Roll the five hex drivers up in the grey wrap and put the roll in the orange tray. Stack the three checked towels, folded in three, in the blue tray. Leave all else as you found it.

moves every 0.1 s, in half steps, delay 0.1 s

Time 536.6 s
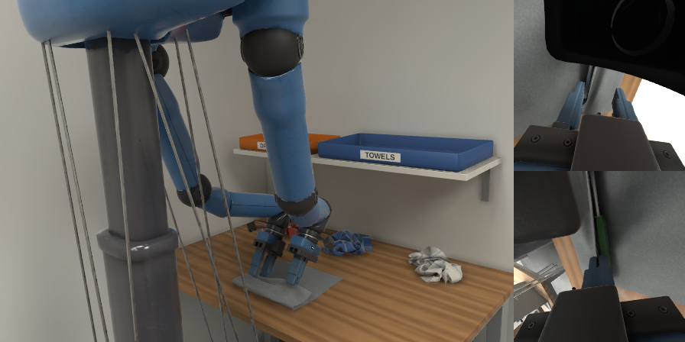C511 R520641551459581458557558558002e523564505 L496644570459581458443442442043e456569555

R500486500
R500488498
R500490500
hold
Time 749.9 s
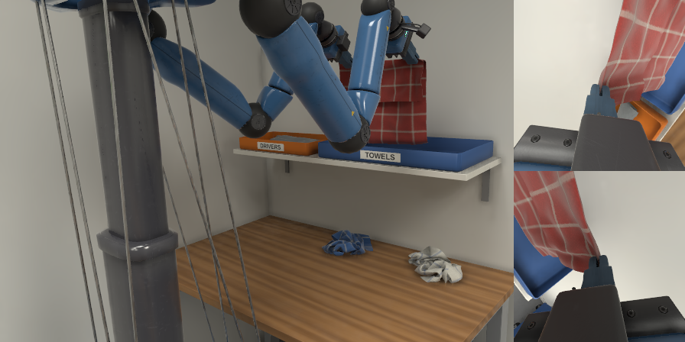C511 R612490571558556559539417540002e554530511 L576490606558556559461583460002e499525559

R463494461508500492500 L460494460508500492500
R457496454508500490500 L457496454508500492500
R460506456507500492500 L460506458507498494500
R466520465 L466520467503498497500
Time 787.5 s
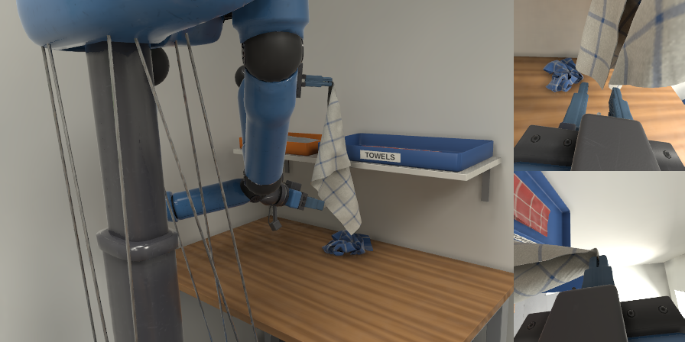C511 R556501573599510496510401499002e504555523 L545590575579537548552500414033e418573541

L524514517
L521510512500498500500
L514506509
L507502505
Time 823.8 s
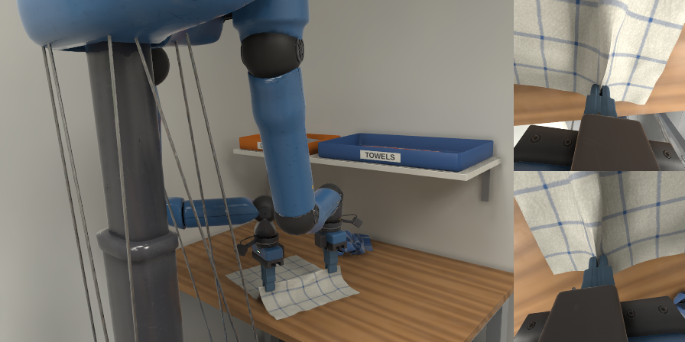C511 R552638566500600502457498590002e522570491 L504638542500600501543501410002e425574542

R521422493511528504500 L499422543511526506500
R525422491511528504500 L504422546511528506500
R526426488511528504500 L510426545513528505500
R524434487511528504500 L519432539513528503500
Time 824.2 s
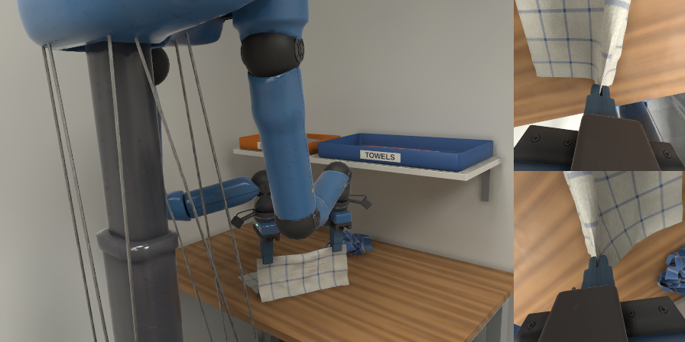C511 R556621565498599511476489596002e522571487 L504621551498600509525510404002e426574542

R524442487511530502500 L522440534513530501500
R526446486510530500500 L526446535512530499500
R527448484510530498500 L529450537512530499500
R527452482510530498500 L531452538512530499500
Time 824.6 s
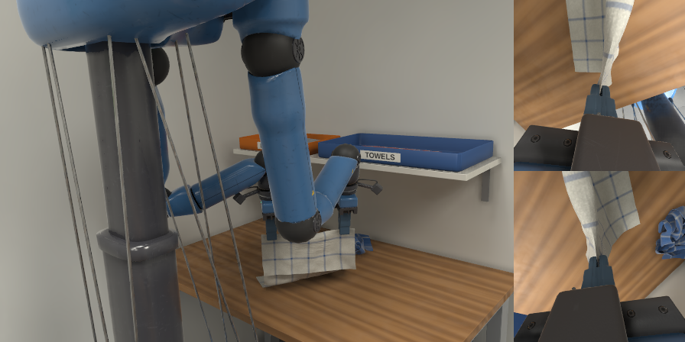C511 R561607561500598520498480598002e522572484 L509608560501598519502519402002e433574542

R529454481512530499500 L533452538512530499500
R529454481512528499500 L535452537512528499500
R527452482510528498500 L535452539512528497500
R527450484510530498500 L535450539512530497500
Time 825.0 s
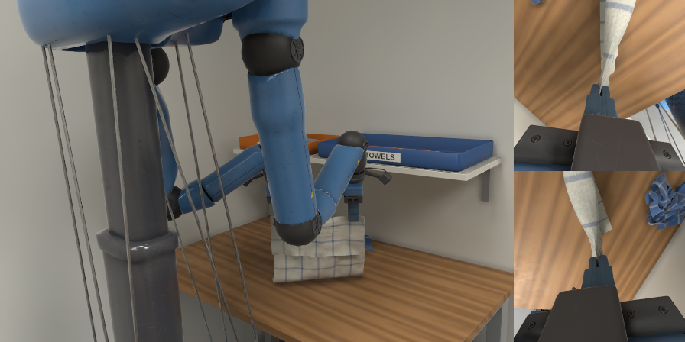C511 R568597557507596528520471594002e522572481 L516597568506596527480528406002e441574543

R526448486512530497500 L537448539512530497500
R526444486513528495500 L541444538513528495500
R528442488513528493500 L545442535515528493500
R528442488512528491500 L548440532514528491500
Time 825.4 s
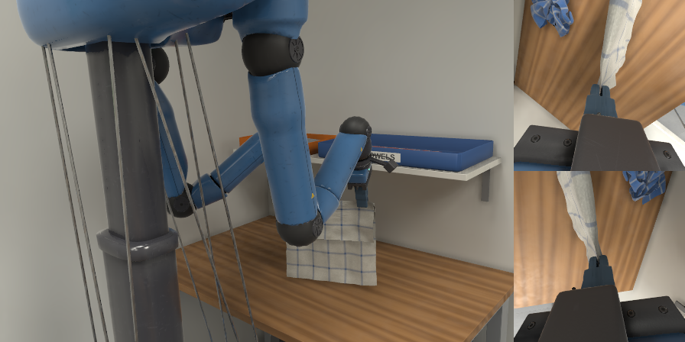C511 R574583553518592534541461583002e523572481 L526583578518593534459538417002e451573546

R526440488514528491500 L554438531514528491500
R526438490514528491500 L558438530514528491500
R525438492512526491500 L555440529514526491500
R521448493511520494500 L546450523511520494500
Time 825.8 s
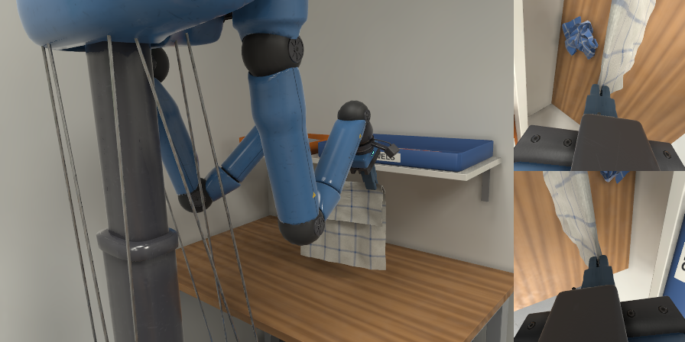C511 R580571551530587538553451569002e524572482 L537571584530588538447548430002e459571548

R513464495507514494500 L534462515507514494500
R506482499503508497500 L516480509505508497500
R502494500
hold
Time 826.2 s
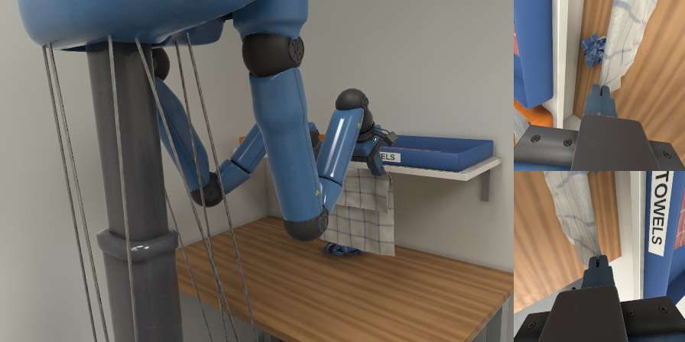C511 R583563550538584539559445560002e526571484 L545563588538584539441554440002e466568550

L500498498
hold
hold
hold
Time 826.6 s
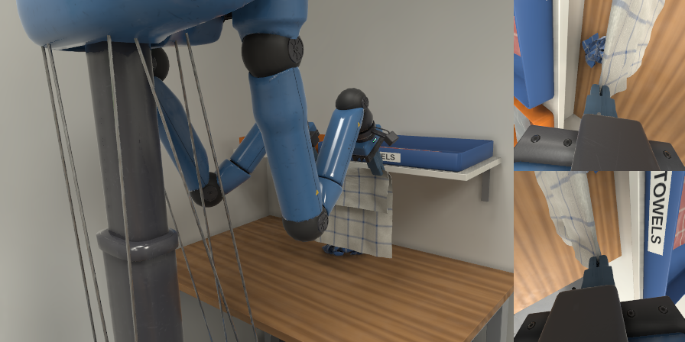C511 R583563550538584539559445560002e526571484 L545563587538584539441554440002e466568550

L500500500
R498496500 L500498500
R498486500e498488498 L500488500e498488500
R500472500e497472497 L500472500e498472500
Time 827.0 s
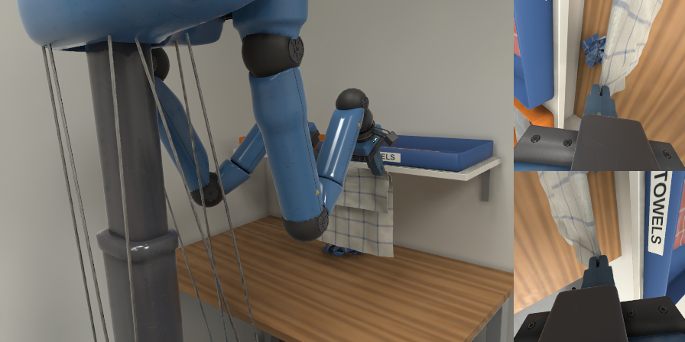C511 R583563550538584539559445560002e526571484 L545563587538584539441554440002e466568550

R500458498e500460500 L498458498e500460500
R500450498e503458505 L498450498e504456501
R500450500e503458505 L500448500e505456503
R500458500e500460500 L500456500e502458502
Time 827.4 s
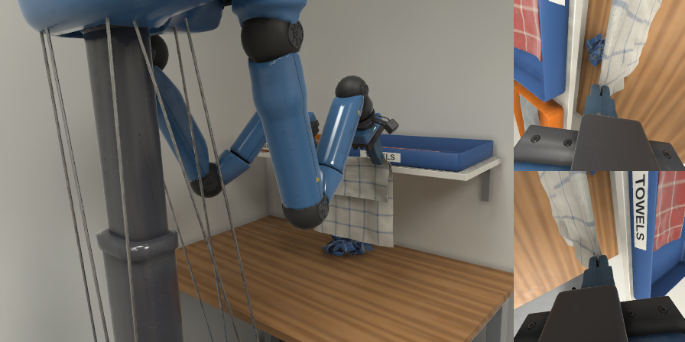C511 R583554550538584539559445560002e526563485 L545554587538584539441555440002e467560550

R500460500e500460498 L500460500e498460500
R500460500e498460498 L500462500e496460501
R500470500e492462492 L500470500e491462498
R498486498e492478492 Le491478498
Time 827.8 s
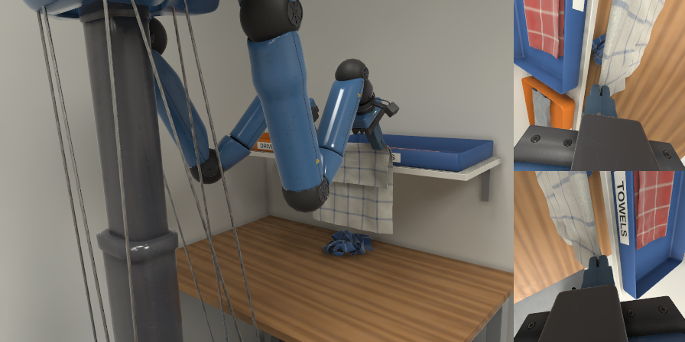C511 R583544550538584539559445560002e526552484 L545544588538584539441554440002e466549550

hold
R500500500
hold
hold
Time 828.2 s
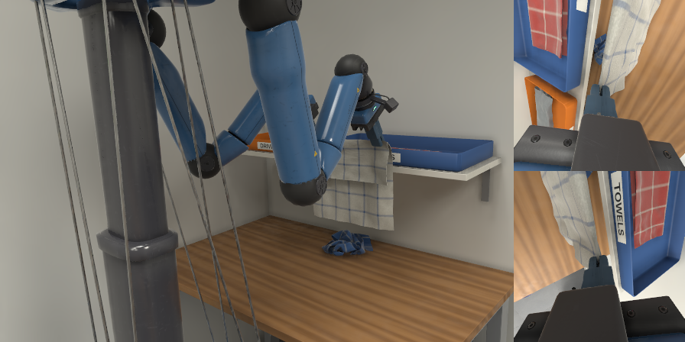C511 R583543550538584539559445560002e525551484 L545543587538584539441554440002e466548550

hold
hold
hold
hold
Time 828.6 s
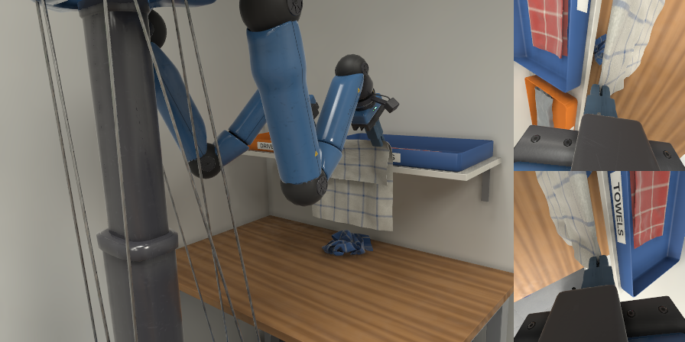C511 R583543550538584539559445560002e526551484 L545543588538584539441554440002e466548550

hold
hold
hold
hold
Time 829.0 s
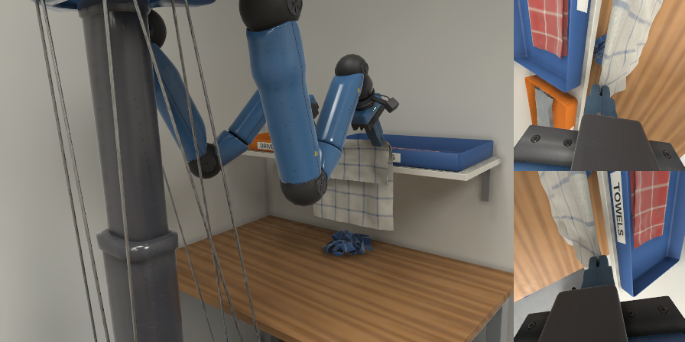C511 R583543550538584539559445560002e526551484 L545543587538584539441554440002e466548550

hold
R507480503505500495500 L506478501503502495500
R515458505508500492500 L515458503508502492500
R522440507512500489500 L524440507512500489500
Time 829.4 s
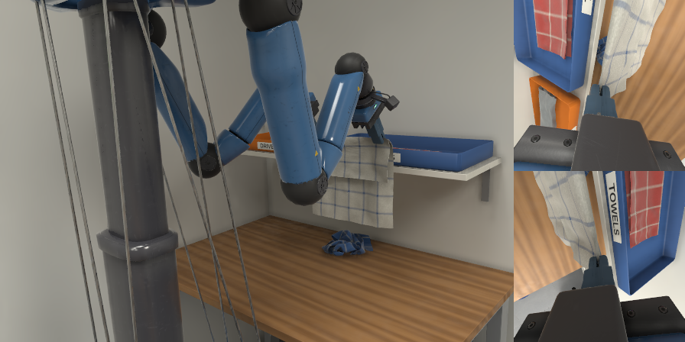C511 R584540550540582541557443559002e526551484 L546540588540582540442557441002e466548550

R528428508515500486500 L528428508515500486500
R530424508517500484500 L528422508517500484500
R526424509517500484500 L526422509517500484500
R523424509517502484500 L524424509517500484500
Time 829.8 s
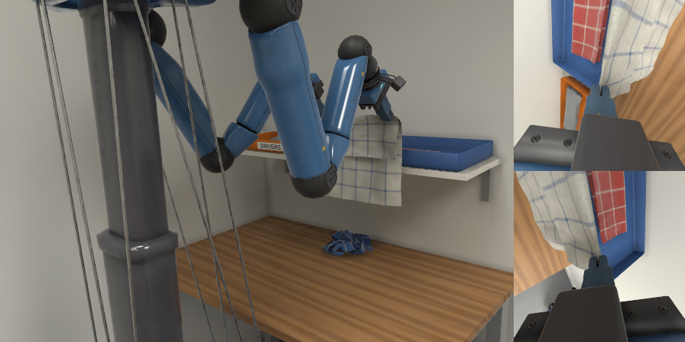C511 R590524552548572550550431552002e532549489 L552524589548572549449569448002e474545550

R521426510517502484500 L523426509517500484500
R521428510515500484500 L521428510515500484500
R519428510515500484500 L520430508515500484500
R518430508515500486500 L518430508515500484500
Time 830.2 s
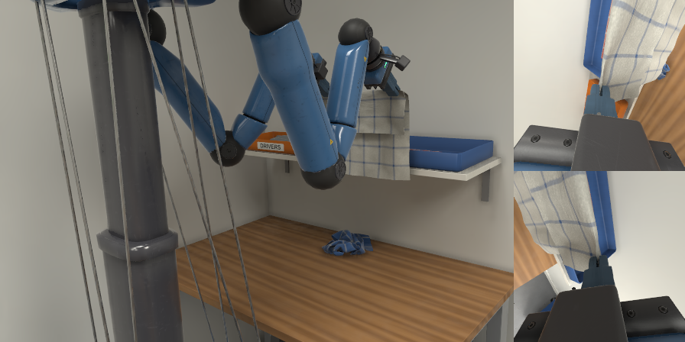C511 R595508554556559557542420542002e538546495 L557508591556560557458580457002e481541551

R518436506513500487500 L516434507515500486500
R513448505512500487500 L511448506512500489500
R507462505510500492500 L507462505508500492500
R502480502 L502480502505500495500
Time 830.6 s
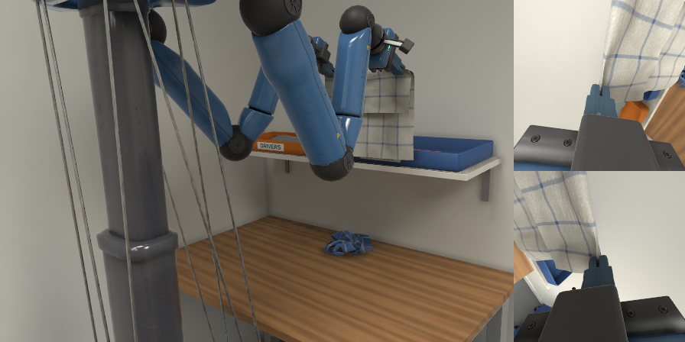C511 R598495556561548563534412534002e543542499 L560495593561549562466587465002e487537550

R500492500502500498500
L500500500
R498500500
hold
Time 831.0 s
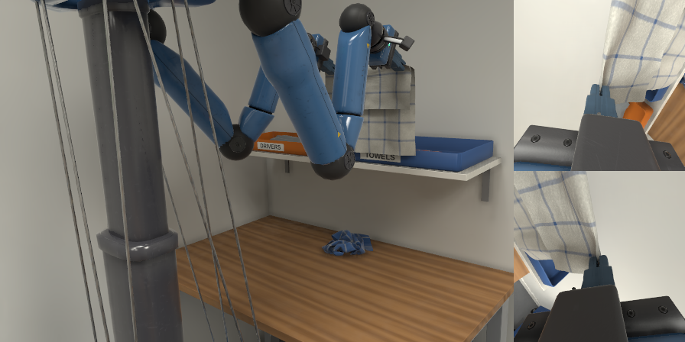C511 R599494556562546563533411533002e543542500 L561494593562547563467588466002e487537550

hold
hold
hold
hold
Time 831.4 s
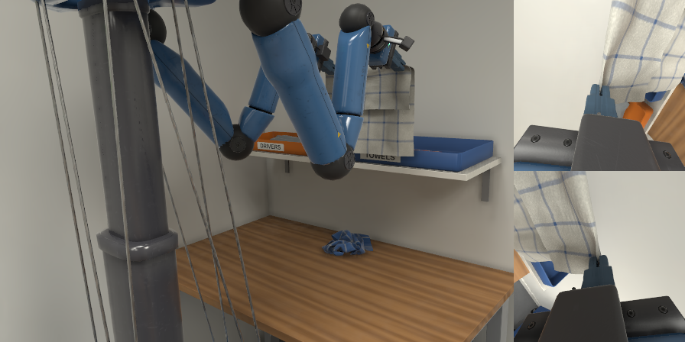C511 R598494556562546563533411533002e543542500 L561494593562547563467588466002e487537550

hold
hold
hold
hold
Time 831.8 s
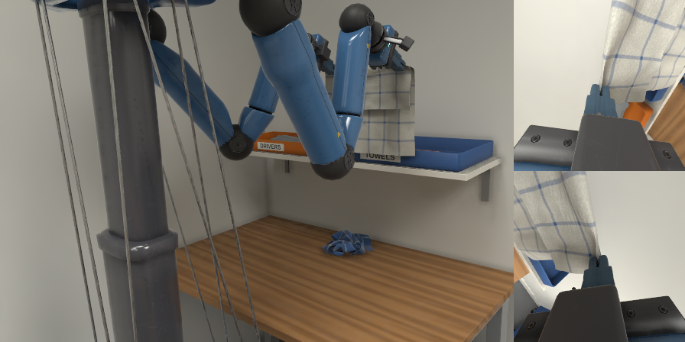C511 R598494556562546563533411533002e543542500 L561494593562547563467588466002e487537550

hold
hold
hold
hold
R508504508498500502500 L508504510498500502500
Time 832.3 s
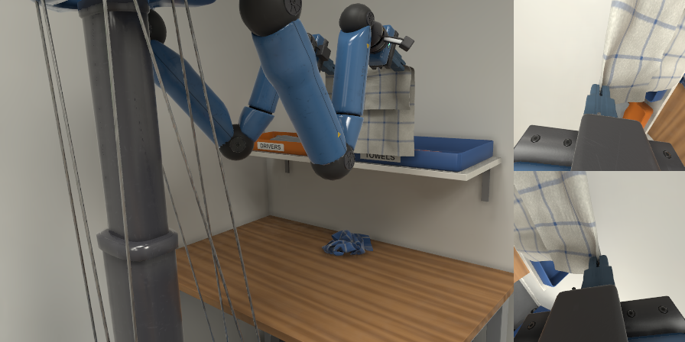C511 R598494556562546563533411533002e543542500 L561494593562547563467588466002e487537550

R519510520495500505500 L519510520495500505500
R529516530493500506500 L529516530493500506500
R535522537492500508500 L535522537493500508500
R538524541492500508500 L538524541492500508500
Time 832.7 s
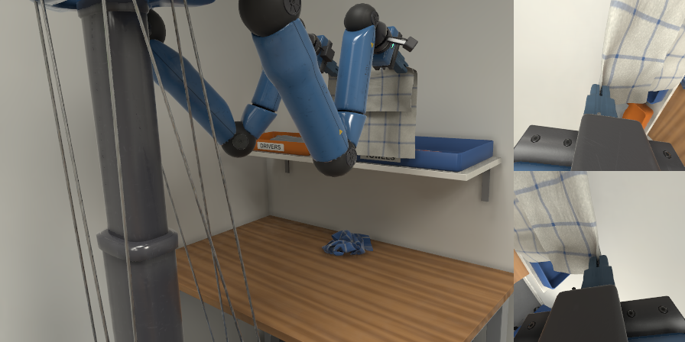C511 R602496560560550562535414536002e545540502 L564496597560551562464586464002e489535553

R537526539492500508500 L537526539492500508500
R537526537493500508500 L535526537491500506500
R537528537493500506500 L535528537493500506500
R535530539493500506500 L537530539493500506500
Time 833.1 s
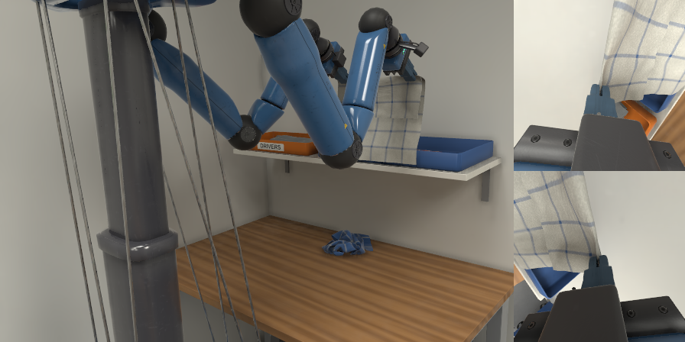C511 R611502569557558558541419541002e549536505 L573502606556559558459581458002e493531559

R535532539493500506500 L537532539493500506500
R537534539495500505500 L537534537493500506500
R537536537495500505500 L535534537495502505500
R534534535495500505500 L535534537495502505500
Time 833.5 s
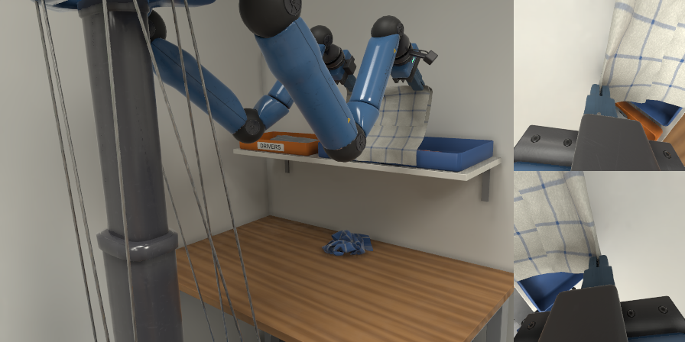C511 R621510579554564555545423546002e553532509 L583510616553565555455576453002e496526565

R532534534495500505500 L532536536495500505500
R532536534497500503500 L532536534497500503500
R532536534497500503500 L532536532497500503500
R530534532497500503500 L530534532497500503500
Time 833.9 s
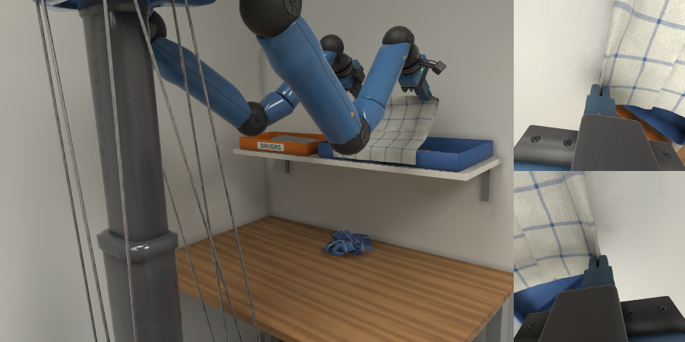C511 R628519587551568552548427549002e556529512 L591519624551569552452573451002e499522569

R529532530497500503500 L529532530497500505500
R529530530497500503500 L529530528497500505500
R529526528497500505500 L529526528497500503500
R527524529497500505500 L527524529495500503500
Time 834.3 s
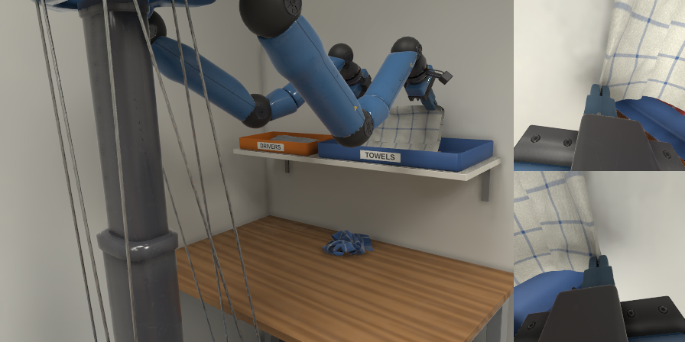C511 R635525593550571550550429551002e558525514 L597525630549571551450570449002e502517571

R524522527497500503500 L524520527
R519516520497500503500 L519516520497500503500
R513508513 L511510514
R505504505 L505504505
